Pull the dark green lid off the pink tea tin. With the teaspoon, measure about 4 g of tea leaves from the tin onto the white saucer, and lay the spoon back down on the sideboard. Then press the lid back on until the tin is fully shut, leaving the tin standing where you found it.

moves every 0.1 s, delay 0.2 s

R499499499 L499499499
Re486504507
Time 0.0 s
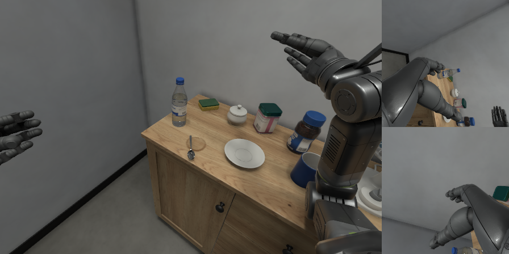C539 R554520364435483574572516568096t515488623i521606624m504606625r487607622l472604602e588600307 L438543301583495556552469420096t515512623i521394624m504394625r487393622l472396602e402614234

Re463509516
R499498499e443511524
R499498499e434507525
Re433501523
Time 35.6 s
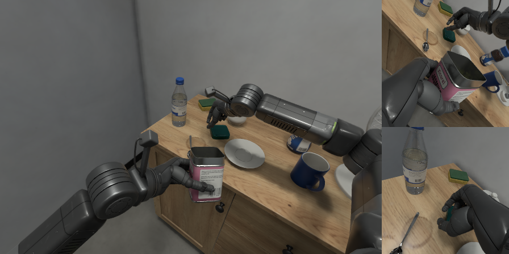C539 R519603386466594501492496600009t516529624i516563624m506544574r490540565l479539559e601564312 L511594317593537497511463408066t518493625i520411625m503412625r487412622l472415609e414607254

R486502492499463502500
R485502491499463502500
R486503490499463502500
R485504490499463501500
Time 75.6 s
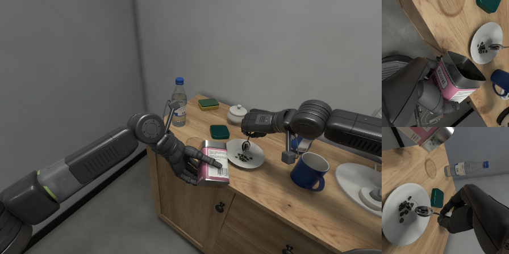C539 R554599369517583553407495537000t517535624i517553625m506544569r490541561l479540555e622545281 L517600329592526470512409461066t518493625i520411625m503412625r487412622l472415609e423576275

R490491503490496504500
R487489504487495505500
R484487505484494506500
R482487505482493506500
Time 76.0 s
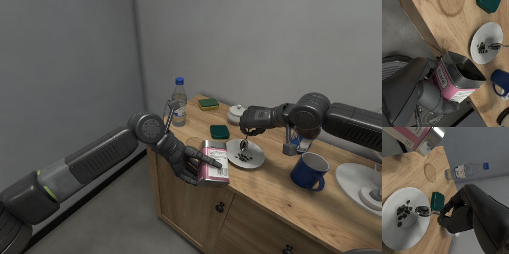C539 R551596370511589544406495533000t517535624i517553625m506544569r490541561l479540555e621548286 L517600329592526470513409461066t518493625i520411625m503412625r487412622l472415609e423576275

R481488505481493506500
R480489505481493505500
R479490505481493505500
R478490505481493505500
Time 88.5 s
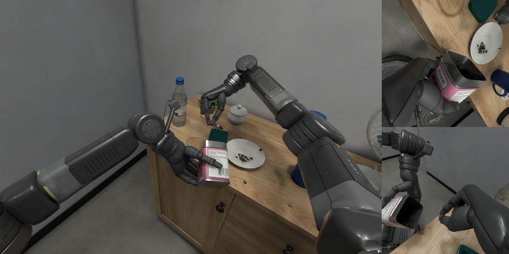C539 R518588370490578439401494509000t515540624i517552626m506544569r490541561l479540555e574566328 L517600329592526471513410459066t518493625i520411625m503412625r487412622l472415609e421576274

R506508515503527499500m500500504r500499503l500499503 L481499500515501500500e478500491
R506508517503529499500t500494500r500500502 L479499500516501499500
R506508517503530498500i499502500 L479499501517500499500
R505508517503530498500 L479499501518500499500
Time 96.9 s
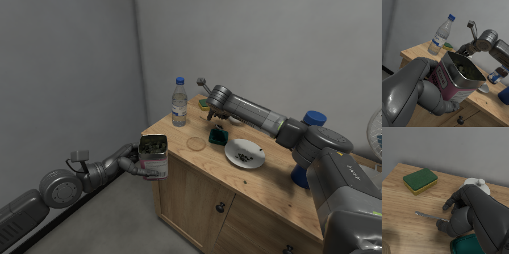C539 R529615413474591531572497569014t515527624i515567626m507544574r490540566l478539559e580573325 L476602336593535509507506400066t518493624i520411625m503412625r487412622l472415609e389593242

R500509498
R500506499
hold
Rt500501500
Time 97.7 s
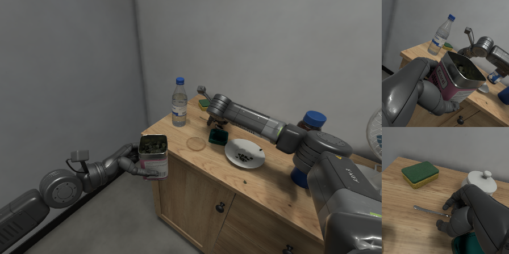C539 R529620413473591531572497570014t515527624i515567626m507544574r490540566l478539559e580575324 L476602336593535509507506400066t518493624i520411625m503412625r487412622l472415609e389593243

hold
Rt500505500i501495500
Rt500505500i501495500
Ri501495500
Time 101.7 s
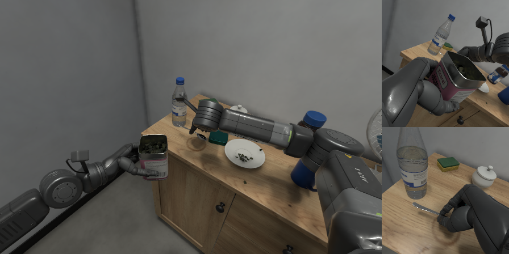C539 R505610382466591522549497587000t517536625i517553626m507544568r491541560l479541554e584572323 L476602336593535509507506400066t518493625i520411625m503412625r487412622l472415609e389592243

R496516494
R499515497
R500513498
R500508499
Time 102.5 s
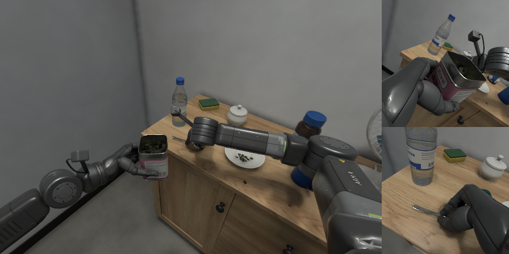C539 R503620379465591521546497589000t517536625i517553626m507544568r491541560l479541554e583577322 L476602336593535509507506400066t518493625i520411625m503412625r487412622l472415609e389592243

hold
hold
hold
hold
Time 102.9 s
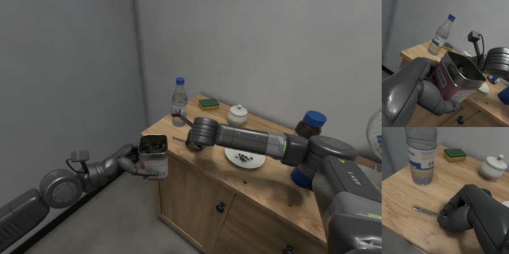C539 R503620379465591521546497589000t517536625i517553626m507544568r491541560l479541554e583577322 L476602336593535509507506400066t518493625i520411625m503412625r487412622l472415609e389592243

R499498499
hold
hold
R500498499
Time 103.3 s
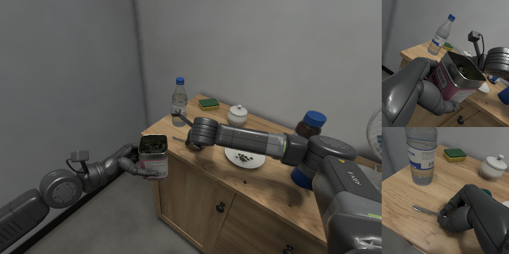C539 R502620379465591521546497589000t517536625i517553626m507544568r491541560l479541554e583577322 L476602336593535509507506400066t518493625i520411625m503412625r487412622l472415609e389592243

hold
Rt500503499i500497499
Rt499500500i500501500
Rt500499500
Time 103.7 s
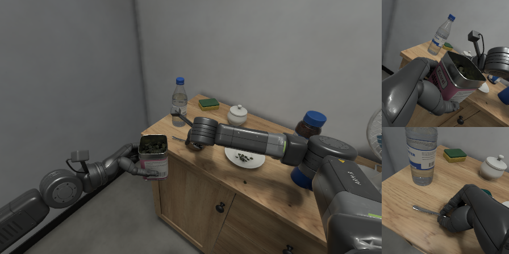C539 R502620379465591521546497589000t517536625i517553626m507544568r491541560l479541554e583577322 L476602336593535509507506400066t518493625i520411625m503412625r487412622l472415609e389592243

Rt501499500i500503501
Rt501499500i500504501
Rt500498499i499505500
Rt499493500i498513500m500500503r500500502l500500502
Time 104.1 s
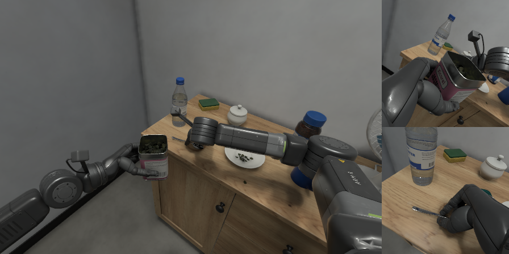C539 R502620379465591521546497589000t517534625i517554626m507544568r491541560l479541554e583577322 L476602336593535509507506400066t518493625i520411625m503412625r487412622l472415609e389592243

Rt499491499i498517500m500500504r500499503l500498503
Rt499495500i499511499m500500505
Rt499499500i500503499m500500502r500500502l500499503
Rm500500502r500500502
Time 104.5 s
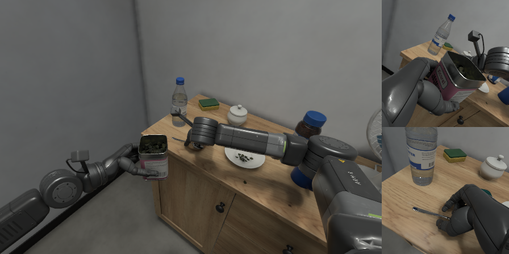C539 R502620379465591521546497589013t516527624i515566626m507544571r491540563l479539557e583577322 L476602336593535509507506400066t518493625i520411625m503412625r487412622l472415609e389592243

hold
R500495499m500500502r499500502
R500487499
R500477499e500489503
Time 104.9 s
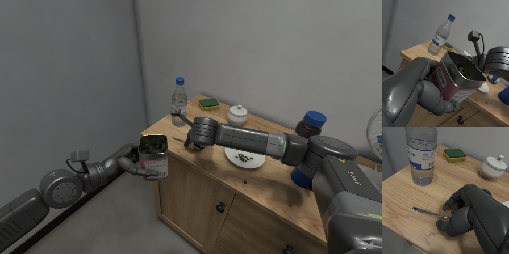C539 R502620379465591521546497589013t515527625i515567626m507544573r491540565l478539559e583577322 L476602336593535509507506400066t518493625i520411625m503412625r487412622l472415609e389592243

R499468499
R499467499
R500471499
R500481498
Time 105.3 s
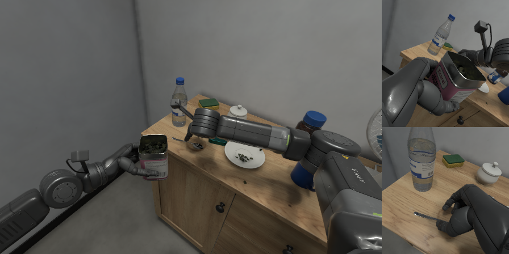C539 R502609379465591521547497588013t515527625i515567626m507544574r490540566l478539559e583572323 L476602336593535509507506400066t518493625i520411625m503412625r487412622l472415609e389592243

R500489499
hold
hold
hold
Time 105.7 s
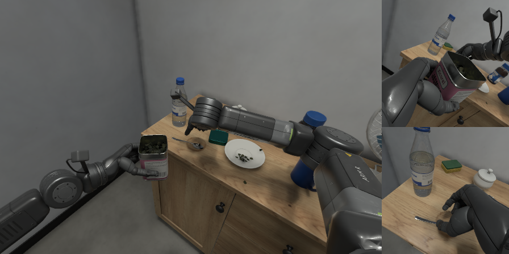C539 R502605379465591521546497589013t515527625i515567626m507544574r490540566l478539559e583571324 L476602336593535509507506400066t518493625i520411625m503412625r487412622l472415609e389593243

hold
hold
Rt500498500i500503500m499500501
Rt499489502i500514502m499501514r500499506l501499503
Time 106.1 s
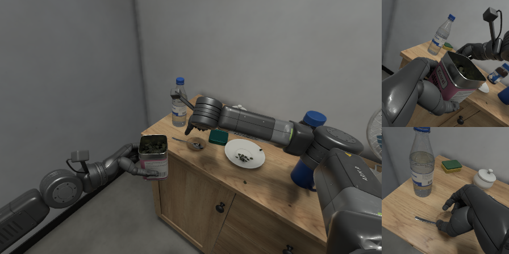C539 R502605379465591521546497589013t515527625i515567626m507544574r490540566l478539559e583571324 L476602336593535509507506400066t518493625i520411625m503412625r487412622l472415609e389592243

Rt499475502i500527501m498518538r499505532l502497517
Rt500467499i504531499m498549547r498535553l498515542
Rt501473496i502524496m498558533r498564546l493549544
Ri505513497m500538512r499560522l490563524
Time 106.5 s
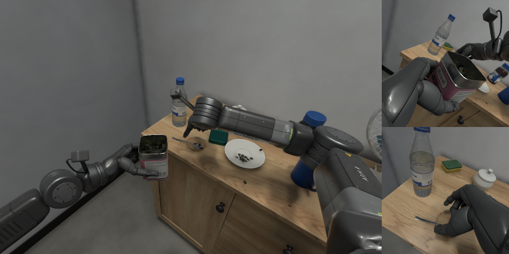C539 R502605379465591521546497589058t514504627i516593627m504561613r489545600l480537580e583571324 L476602336593535509507506400066t518493625i520411625m503412625r487412622l472415609e389592243

Rm500520500r500530502l495549501
Rm500509500r500512498l500521494
Rt500499500m500506500l502506497
Rl500504498
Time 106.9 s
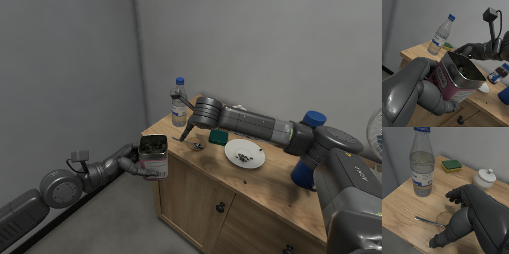C539 R502605379465591521546497589096t515489623i521605625m504604625r488603622l472601604e583571324 L476602336593535509507506400066t518493625i520411625m503412625r487412622l472415609e389592243

Rl500502499
Rl500502499
R500497498
R499490496500498500500
R497481494500496500500 L500498499
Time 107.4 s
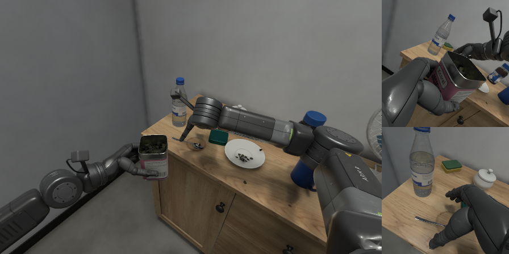C539 R502605379465591521546497589096t515488623i521605625m504606625r488607622l472604602e583571324 L476602336593535509507506400066t518493625i520411625m503412625r487412622l472415609e389592243

R495469490500493500500 L503498503
R493461487500491500500 L507498508
R491455483499488501500e503482502 L512498515
R488453479499485501500e503480502 L517498520
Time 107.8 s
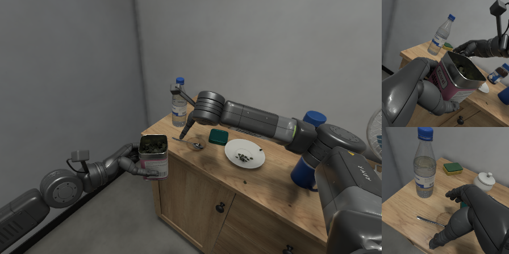C539 R501597376464591519541498591096t515488623i521605625m504606625r488607622l472605602e584568324 L477602337593535509507506400066t518493625i520411625m503412625r487412622l472415609e390593244

R486455474499481501500 L519499524
R485461472500478500500 L521498527
R485471471499478501500 L520498526
R485482472499479501500 L519498523
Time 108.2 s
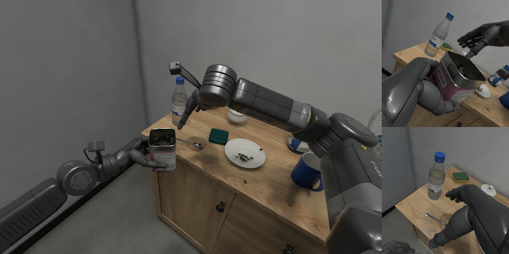C539 R497580368460591509520499598096t515488623i521605625m504606625r488607622l472605602e585561324 L484601345593535509507506400066t518493625i520411625m503412625r487412622l472415609e398593253

R487493476499483501500 L514498518
R489500481500486500500 L510498514
R494502489 L505498507
R497500495500497500500
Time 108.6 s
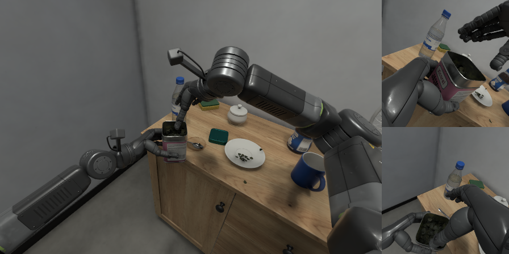C539 R492574359458591499497500600096t515488623i521605625m504606625r488607622l472605602e586560324 L490601354593535509507506400066t518493625i520411625m503412625r487412622l472415609e405593259

hold
hold
hold
hold
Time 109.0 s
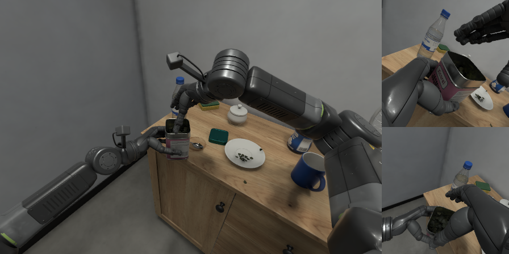C539 R490575356458591496490500599096t515488623i521605625m504606625r488607622l472605602e586560323 L492601356593535509507506400066t518493625i520411625m503412625r487412622l472415609e407593260

hold
hold
hold
hold
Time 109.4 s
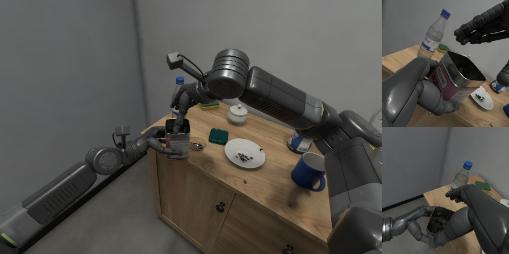C539 R490575356458591496490500599096t515488623i521605625m504606625r488607622l472605602e586560324 L492601356593535509507506400066t518493625i520411625m503412625r487412622l472415609e407593260

hold
hold
R499506498t500503501i500496501m500496500r500496500l500497502
R499515497t500504501i500495501m500495500r500495500
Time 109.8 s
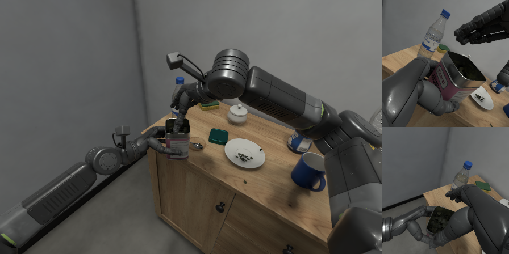C539 R490575356458591496490500599096t515488623i521605625m504606625r488607622l472605602e586560324 L492601356593535509507506400066t518493625i520411625m503412625r487412622l472415609e407593260

R500524497t500504501i500496500m500495500l500497502
R500528498t500505501m500495500r500496500l500496502
R500527498t500506500m500495500r500496500
R500521498i500504498m500495500r500496500l500497501
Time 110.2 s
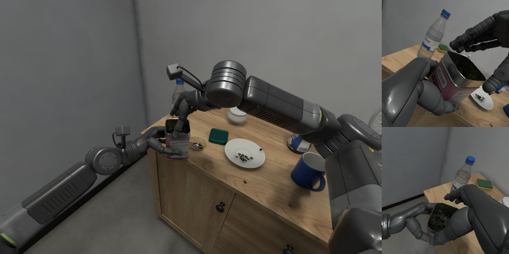C539 R490583356458591496490500600090t515493624i521595627m504600625r488601622l472601604e588563322 L492601356593535509507506400066t518493625i520411625m503412625r487412622l472415609e407593260

R500512498t500504500i500508498m500495500r500496500
Rt500505500m500495500r500496500l500501500 L499498499
Rt500505500m500495500r500496500l500497502
Rt500505500m500495500r500496500l500491504
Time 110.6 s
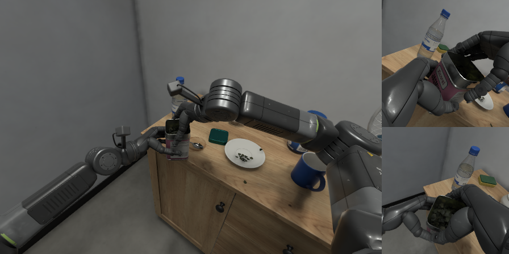C539 R490589356458591496490500599083t515499624i521601626m504594625r488596622l472598605e589566321 L491601356593535509507506400067t517493624i520411625m503412625r487412622l472415609e407593260

Rt500504500m500495500r500496500l500498501
Rt500505500m500495500r500495500l500497501
Rt500501500m500499500r499500500l500501500
Rt500517500i500492503m500496500r500501500
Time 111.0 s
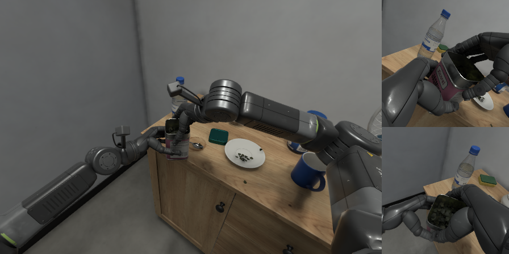C539 R490589356458591496490500599078t515504624i521603625m504590625r488591622l472593608e589566321 L491601356593535509507506400067t517493624i520411625m503412625r487412622l472415609e407593260

Rt501534496i500482504m500491499
Rt503545490i499477503m500487498
Rt503545489i499479502m500485498r500499500l501500500
Rm500485498r500498500
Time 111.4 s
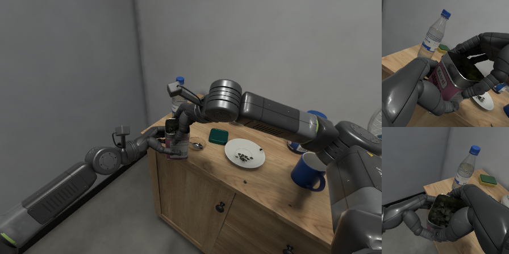C539 R490589355458591496490500599071t515507625i521596627m504590625r488592622l472592608e589566321 L491601356593535509507506400067t517493624i520411625m503412625r487412622l472415609e407593260

Rt503545488i500481501m500484498r500497500l500499500
Rt503547487i500480500m501482498r500494500l500497501 Lt502451487i500529496l501503500
R500499500500501500500t503548486i500479499m501481497l499496501 Lt500464495i500520500m501510499r501501501l500498500
Lt498493503i501501503m501496501r500491501l499489497
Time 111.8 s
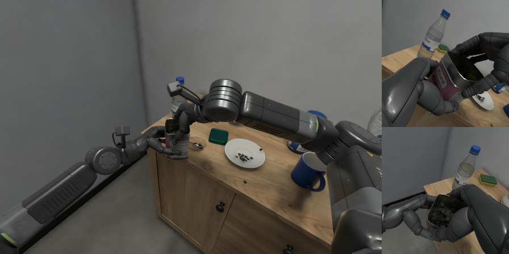C539 R490589355458591495490500599068t515508625i521591627m504590625r488591622l473590609e589566321 L491601356593535509507507400067t517493624i520411625m503412625r487412622l472415609e407593260

Rt503549486i499480499m500479497r500494500l500497500 Lt498513500i501491501m501487500r500485500l498485496
R499498499 Lt498517498i501488499m501486499r500487499l501489496
Lt499519496i501489498
Lt499509498i501493498m500496500l501497498
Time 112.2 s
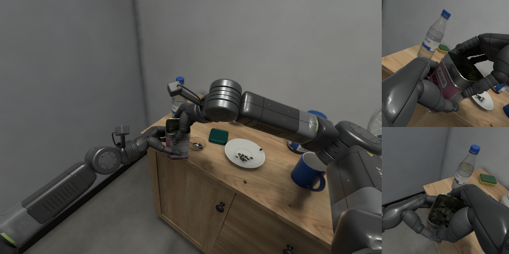C539 R490589356458591495490501600067t515508625i520590627m504590625r487590622l472586609e589566321 L491601356593535509507506400087t515502625i521401626m504400626r487398622l471401605e407593260

Lt500502500
L499499498m500501500
L492499497
L483499497i500502501
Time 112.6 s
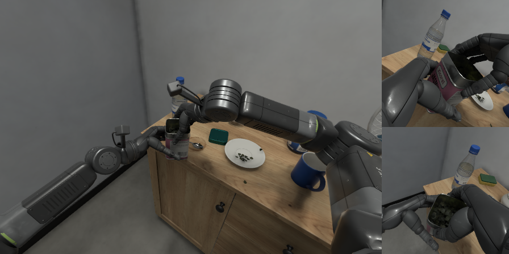C539 R490589356458591495490501600067t516508625i520590627m503590625r487590622l472586609e589566321 L491601356593535509507506400096t515511624i521393624m504396626r487396622l472398603e407593260

L471500495
L462499495i500503501e485503485
Rt503549485i500479499m501478497l500499500 L457499494
L458498494
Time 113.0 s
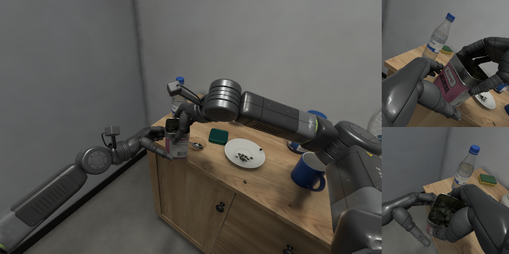C539 R490589356458591495491501600067t516508625i520591626m503590625r487590622l472586609e588566321 L482601355593535509507506400096t515510624i521395625m504397625r487396622l472398603e403594256

L465500495
L474498496
L486499498
L495499498
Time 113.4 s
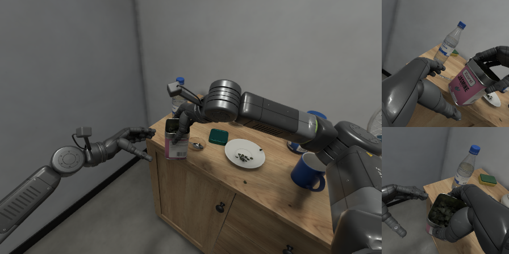C539 R490589356458591495490501600067t517509624i520591626m504591625r487590622l472586609e589566321 L468602354593535509507506400096t515510624i521397625m504397625r487396622l472398603e399596251

hold
hold
R508495499500503500500
R518491501500507500500
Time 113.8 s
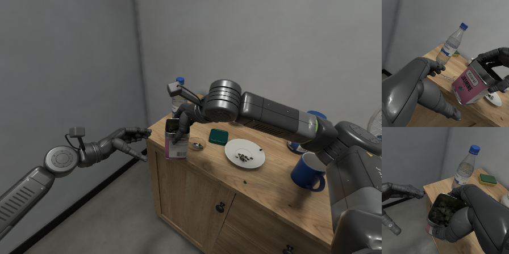C539 R490589356458591495490501600067t517509624i520591626m504591625r487590622l472586609e589566321 L467602353593535509507506400096t515510624i521397625m504397625r487396622l472398603e398596251

R531486503501511500500
R539483505501515500500
R546482508500518499500
R548483510500520499500e523486483
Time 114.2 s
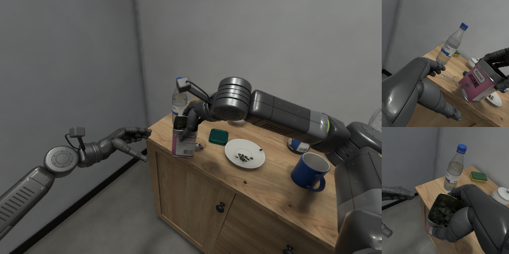C539 R501586358458591501504500600067t517509624i520591626m504591625r487590622l472586609e595563317 L467602353593535509507506400096t515510624i521397625m504397625r487396622l472398603e398596251

R548486513500520499500
R548489514500520499500
R548491516500520499500
R547493518500521499500
